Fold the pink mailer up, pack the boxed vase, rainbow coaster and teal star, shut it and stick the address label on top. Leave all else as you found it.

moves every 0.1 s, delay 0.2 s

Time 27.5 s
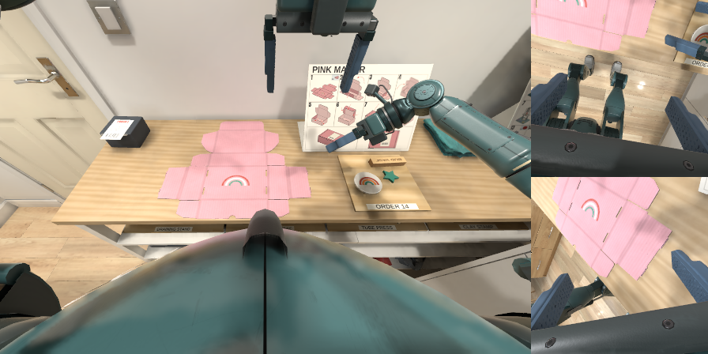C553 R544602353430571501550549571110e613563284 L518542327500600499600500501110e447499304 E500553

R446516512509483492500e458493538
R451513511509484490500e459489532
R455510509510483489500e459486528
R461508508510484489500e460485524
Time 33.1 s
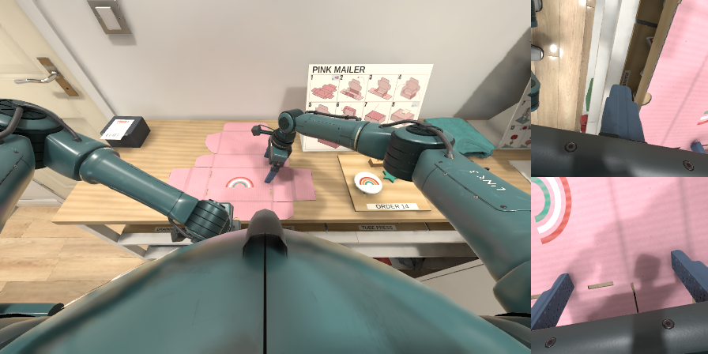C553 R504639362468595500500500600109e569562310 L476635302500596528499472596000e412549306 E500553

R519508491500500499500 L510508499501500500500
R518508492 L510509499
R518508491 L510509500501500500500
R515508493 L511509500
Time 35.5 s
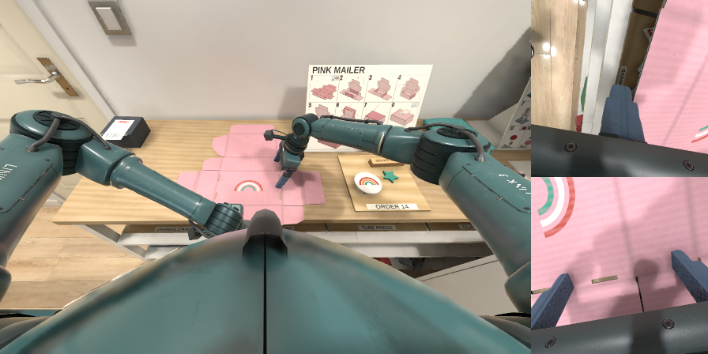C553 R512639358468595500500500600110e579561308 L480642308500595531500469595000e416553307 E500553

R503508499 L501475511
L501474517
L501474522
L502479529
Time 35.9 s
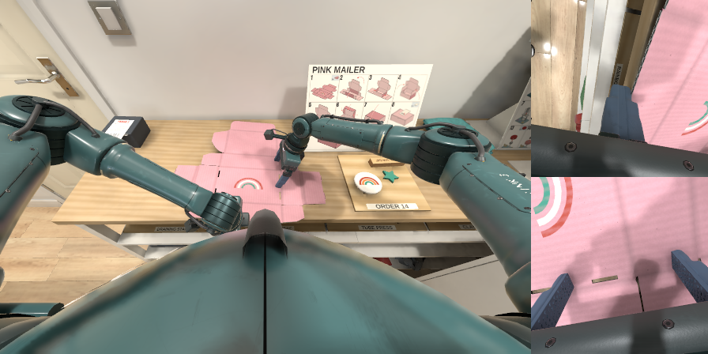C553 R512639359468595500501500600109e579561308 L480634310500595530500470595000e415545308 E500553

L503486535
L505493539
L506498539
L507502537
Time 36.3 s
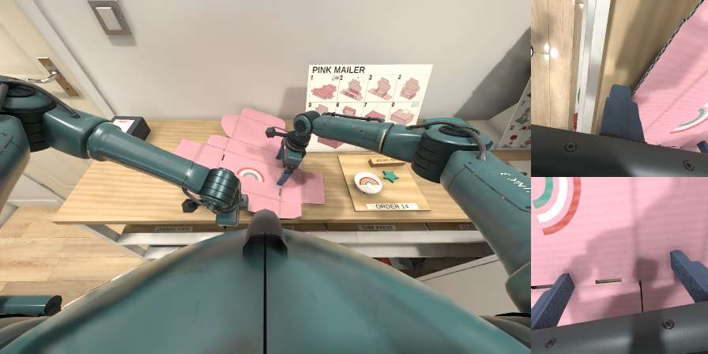C553 R514638361469595502502499600108e579560308 L478628319498596528500472596000e413540308 E500553

L507507537
L508506540
L507504526
hold
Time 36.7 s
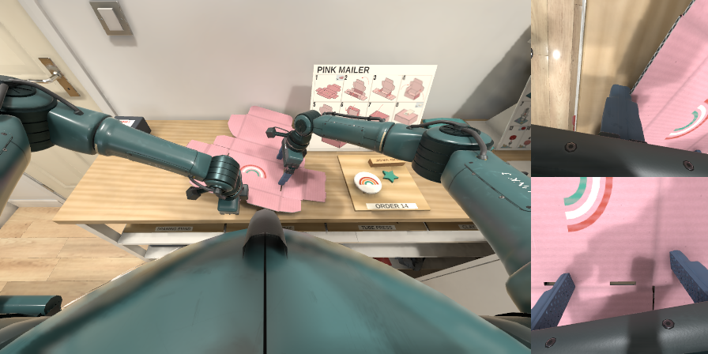C552 R514639359470595500499500600110e579561308 L479630330499596529501471596000e415541309 E500553

hold
L500498498e499496500
L500490487e496493499
L500487477e496491499
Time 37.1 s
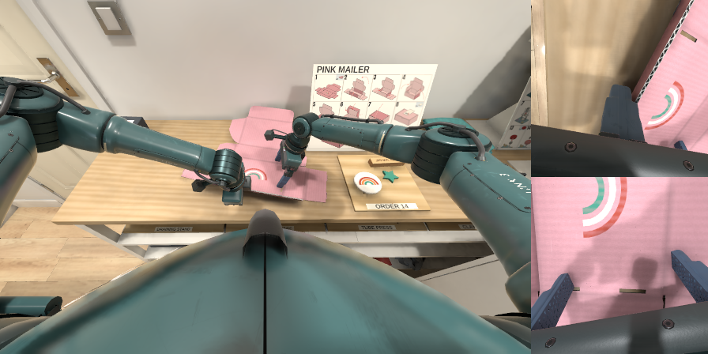C553 R513639358469595500499500600110e579561308 L480631333500595530500470595000e415542308 E500553

L500492472
L499502468
L499513463
L489514469498500500530
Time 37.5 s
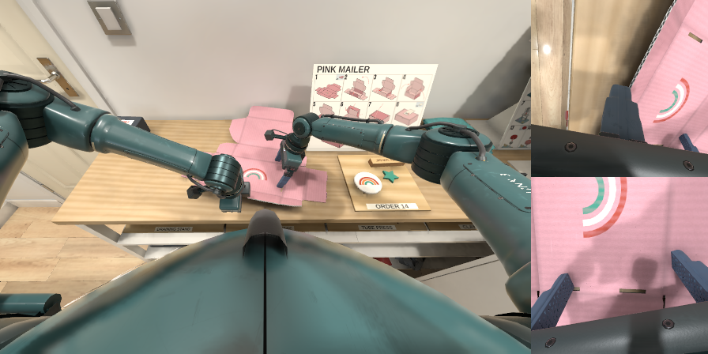C553 R513639358469595500499500600110e579561308 L480626323500595531500469595000e413540308 E500553

L472508485495500500500
L457504498493500500540e461489480
L453502502492500500539e454490473
L454502500494500500500e455498468
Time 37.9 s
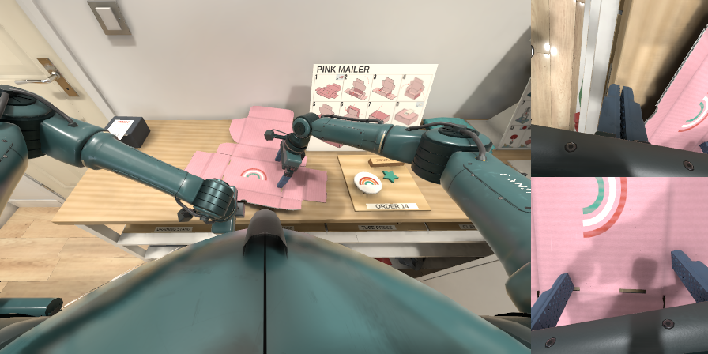C553 R513639358469595500499500600110e579561308 L472631313500596527500473596011e404541303 E500553

L455502497e455505462
L463500505499500500500e466505467
L478496522e484497484
L493494533e502494502
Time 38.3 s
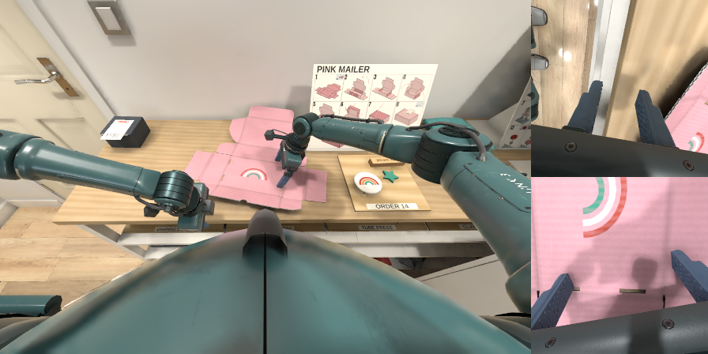C553 R513639358469595500499500600110e579561308 L453631312500598521500479598046e386542288 E500553

L506494533e512494513
L515496525
L522496520
L525498513
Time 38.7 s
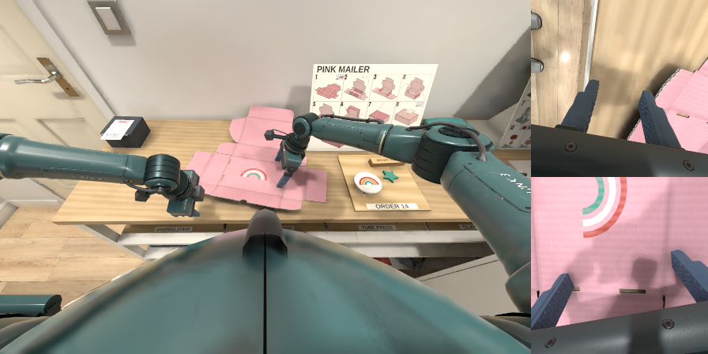C553 R513639358469595500499499600110e579561308 L451629324500598521500479598046e390540292 E500553

L526500505
L524501500500500500492
L521501498
L517501497500500500474
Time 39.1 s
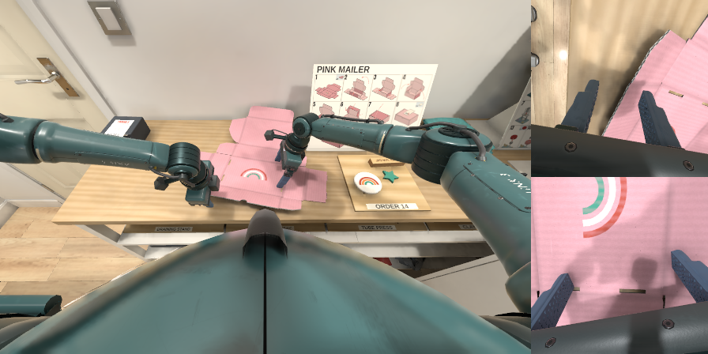C553 R513639358469595500499499600110e579561308 L462628328500598520500480598046e398541299 E500553

L513502496
L509502496500500500478
L506502497
L504501498
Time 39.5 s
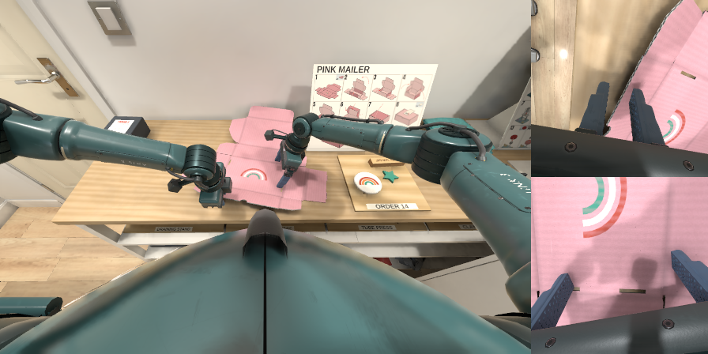C553 R513639358469595500499499600110e579561308 L468628326500598521500479598016e402542302 E500553

hold
hold
hold
R496508494500497500500 L504500483501500500495e501499501
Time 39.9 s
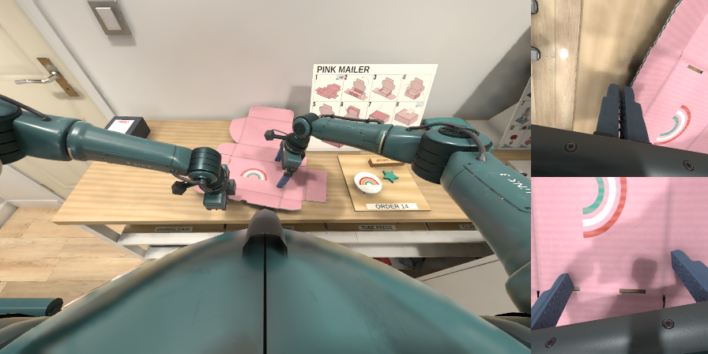C553 R513639358469595500499499600110e579561308 L470628325500598521500479598004e403543302 E500553

R494508491500495500500 L508499466503500500500e501503501
R493509488499493500500 L510498457503500500500e504507502
R493509488499493500500 L509498457503500500500e508508504
R493508487500493500500 L510498457503500500500
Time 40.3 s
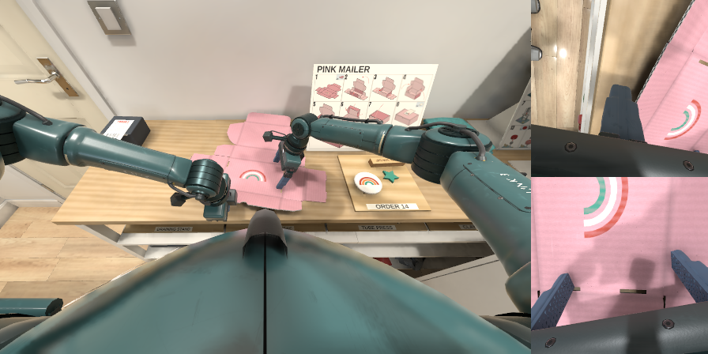C553 R512639356469595498493500600109e578561308 L473628314500597524500476597000e404544302 E500553

R493508486500493500500 L509498461502499500500
R493508486500493500500 L506498475501499500500
R492508486500492500500 L502500491
R493508487500492500500
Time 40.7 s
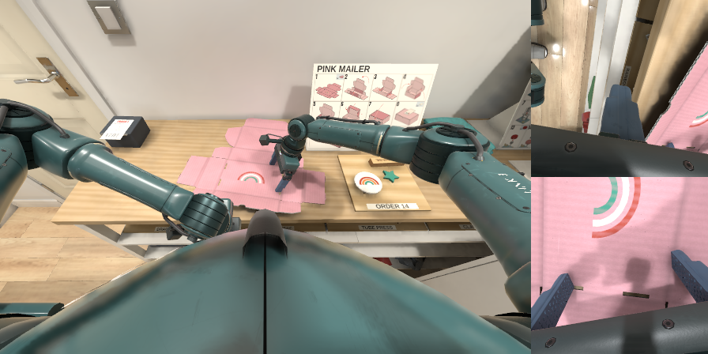C553 R509639352469595495484500599109e578561308 L476627298500596527499473596000e409548305 E500553

R493508487500493500500e498500500
R493508487500493500500
R493507487500493500500
R495500490499495500500
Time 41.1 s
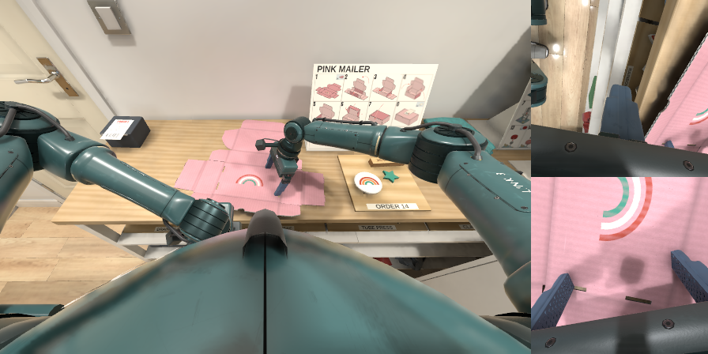C553 R506639349470595493474499597109e577561308 L476627298500596527499473596000e409549305 E500553

R498493495500499500500
R499492507500505501500
R501494519500511501500
R501499524500513500500
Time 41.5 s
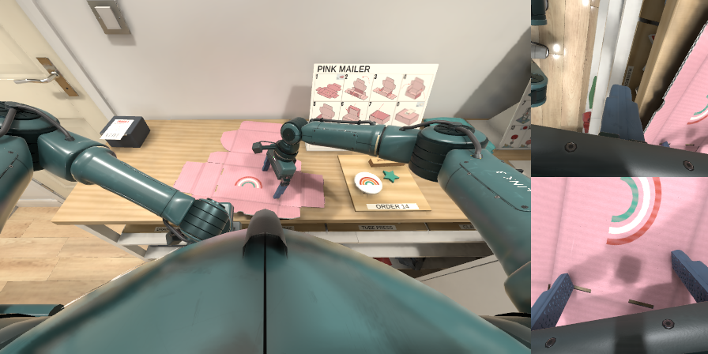C553 R505637348470595492473500596110e577560308 L476627298500596527499473596000e409549304 E500553

R501499525500514500500 L500501501
R501499524500514500500 L503504504501500500500
R500500523501513500500 L506508508502501500500
R500507515501508500500 L507510511
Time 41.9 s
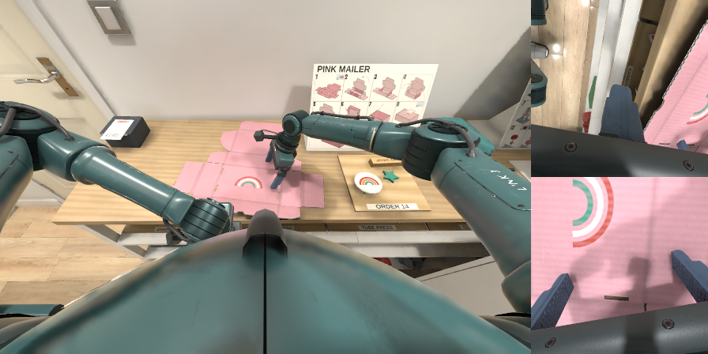C553 R506636357469595497492500600110e573560309 L477627299500596528499472596000e410549305 E500553

R500513506 L506510511501500500500
R500514501 L506509511502500500500
R500512500 L507508510
L504506507501500500500
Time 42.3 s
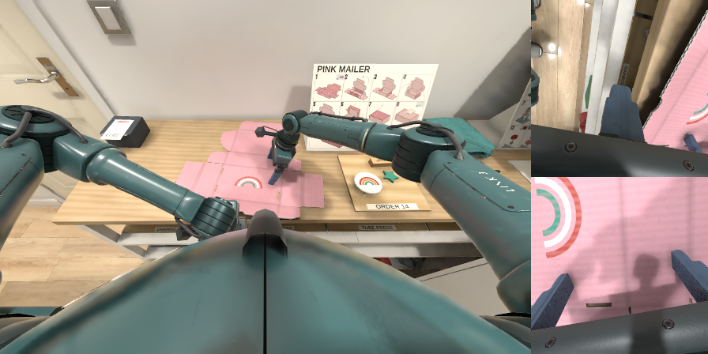C553 R506639362469595500499500600110e570562309 L479631304500595530500470595000e412551306 E500553

L501503504
R500512500
hold
L498501503500501500500
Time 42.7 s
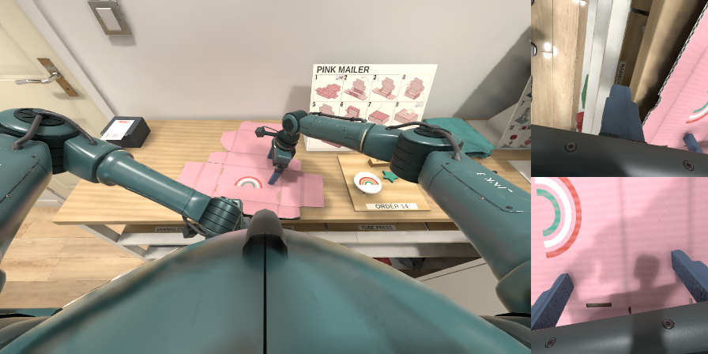C553 R506639362469595500499500600110e570562310 L480633305499595531500469595000e414552306 E500553

L490506515500508499500
L482510526500513499500
L486507525499510500500
L496501517e497491500
Re498502500 L501493513500501500500e501489502
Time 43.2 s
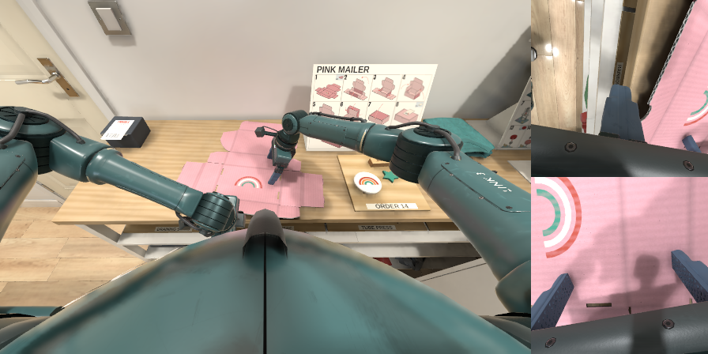C553 R506639362469595500499500600110e570562310 L476635312504595531511468594000e407549304 E500553

L502486513
L502482517
L503482522
L504488528
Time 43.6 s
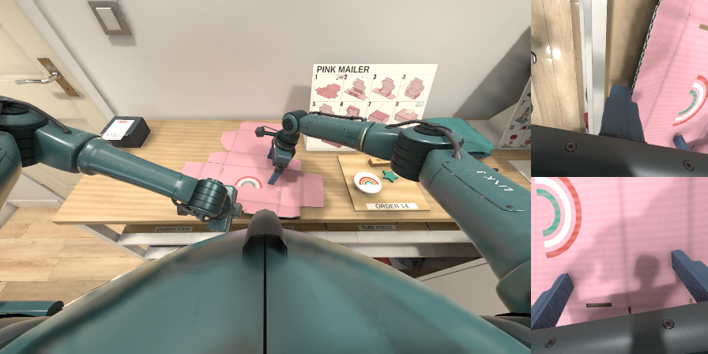C553 R506639362469595500499500600110e570561310 L476631317504595531513469594000e407544305 E500553

L504495533
L504501534
L504505532
L503511527
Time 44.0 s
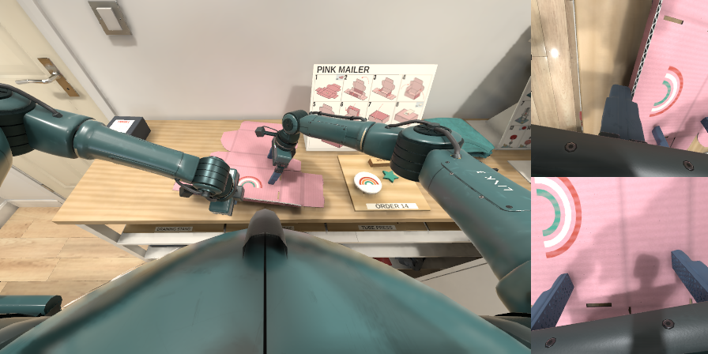C553 R506639362469595500500500600110e570561310 L477627327504595530513469594000e409540306 E500553

L503516523
L502514514e507505503
L500508506e505501502
hold
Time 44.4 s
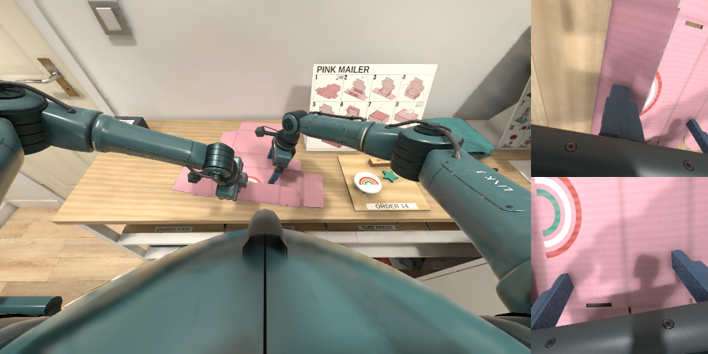C553 R506639362469595500500500600110e570561310 L479630337504595531513469594000e412542307 E500553

L499503500
L498497490
L497491480
L496492474
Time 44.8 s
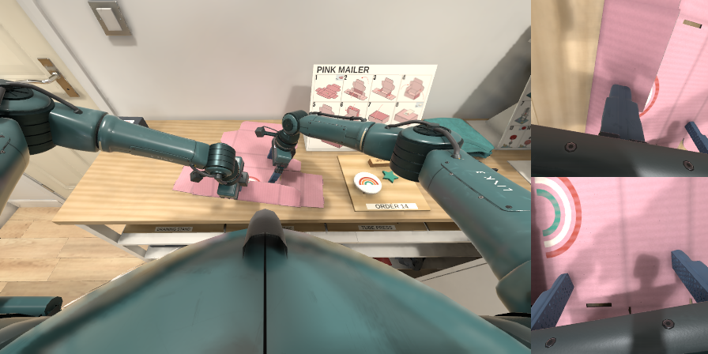C553 R506639362469595500500500600110e570562310 L479630337504595531513469594000e411541307 E500553

L495498472
L495508466
L492515464499500500530
L478513479496500501500e483501491
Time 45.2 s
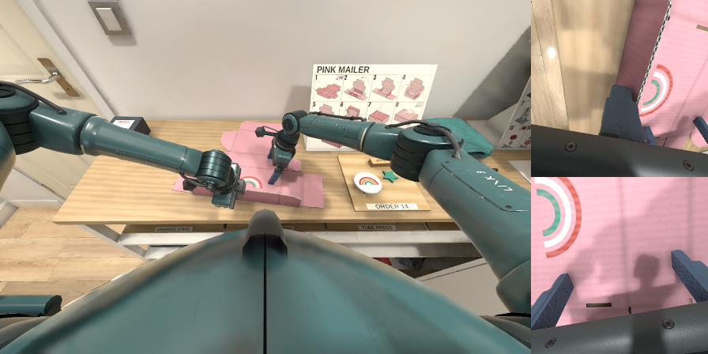C553 R506639362469595500500500600110e570561310 L477627326504595531513469594000e407542305 E500553

L462507498493500501540
L455502509493500501538
L454501509494500500500e463493472
L454502506496500500500e462499467
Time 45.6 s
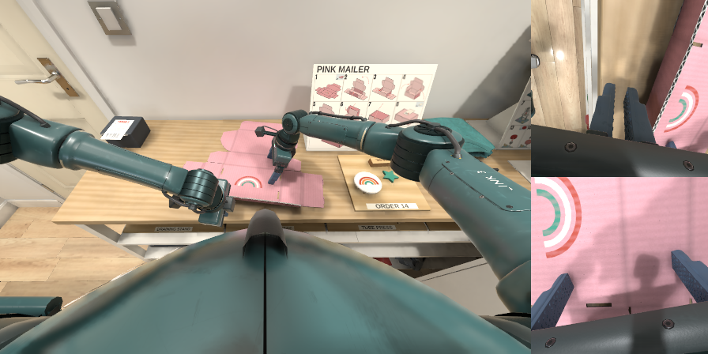C553 R506639362469595500500500600110e570561310 L466631319503597525513474596021e397540299 E500553

L457502506
L472499517
L489495531
L505493535
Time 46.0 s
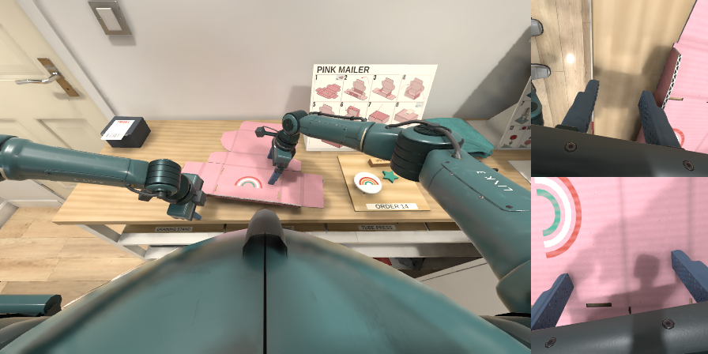C553 R506639362469595500500500600110e570562310 L448632321503598521513479597046e385540287 E500553

L514495529
L522496521
L526497514
L528498506e522500518
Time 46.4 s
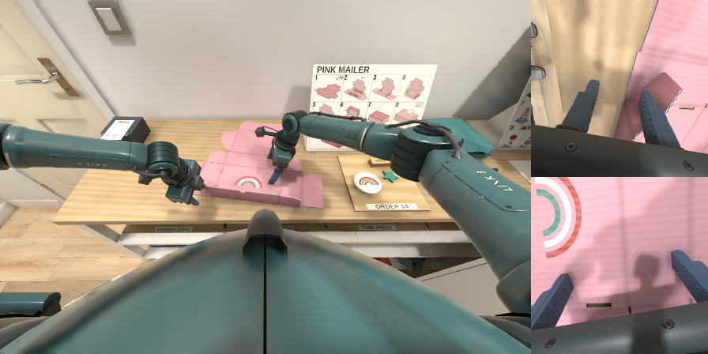C553 R506639362469595500500500600110e570561310 L450629333503598520513479597045e391539294 E500553

L527500500500500500493
L523501496
L519502494500500500474
L514503494
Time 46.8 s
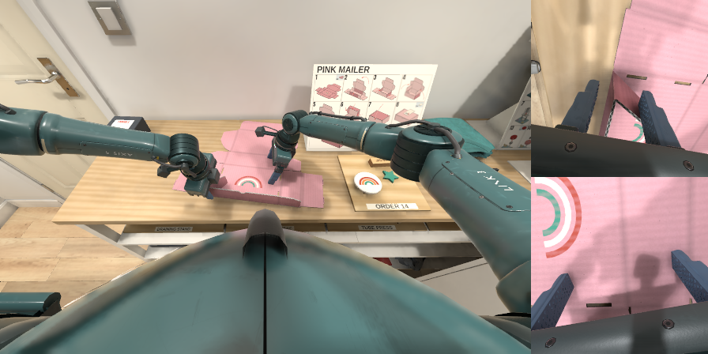C553 R506639362469595500500500600110e570561310 L461628335503598521513479597040e399539300 E500553

L510502495500500500490
L507502496499500500486
L505502496
L503502498
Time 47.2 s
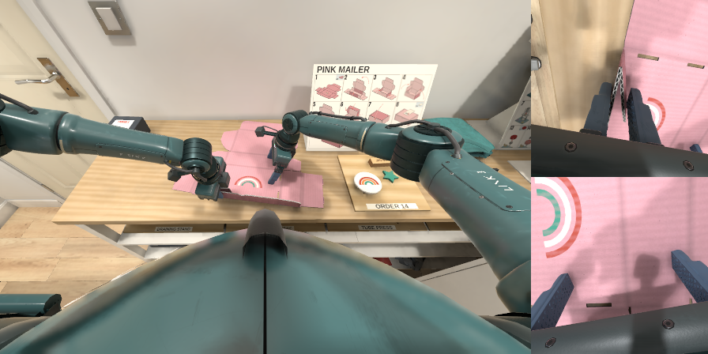C553 R506639362469595500500500600110e570561310 L466629332503598521513479597020e402540302 E500553

hold
hold
L500502498499501500500
hold
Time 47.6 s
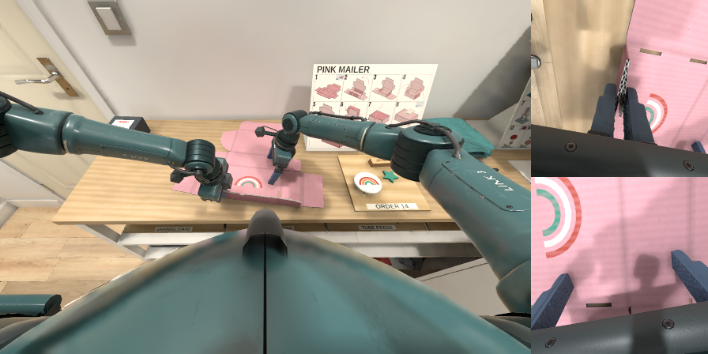C553 R506639362469595500499500600110e570561310 L468629332503598522512478597010e402540302 E500553

hold
R501501499
R501491499
R501489499 L502502495498498500500
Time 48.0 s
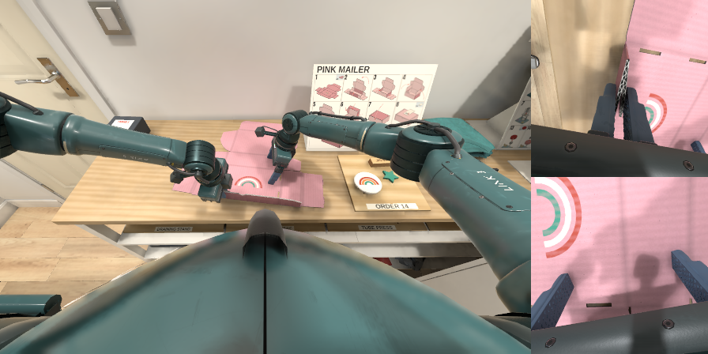C553 R506639362469595500499500600110e570561310 L468629332503597522512477597010e402540302 E500553

R502493500 L504501491499495500500
R503500499 L505501489499494500500
R503501499 L505501490499493500500
R503501499500499500500 L505501490499493500500
